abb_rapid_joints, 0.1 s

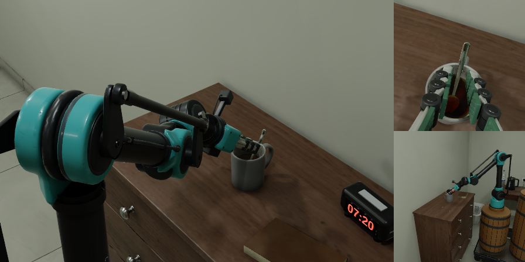R joints -35 4 129 -30 48 -140, 761 231 108, 76 9 -64, 11 -99 0, 20. Camera -15 -638 988, 48 66 -58, 80 -60 -3
MoveAbsJ [-34.9,3.9,129.5,-29.5,47.7,-139.9], vmax, fine, tool0;
g_MoveTo 19.8;

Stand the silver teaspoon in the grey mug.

MoveAbsJ [-35.7,1.6,127.8,-30.1,48.1,-139.1], vmax, fine, tool0;
g_MoveTo 59.8;
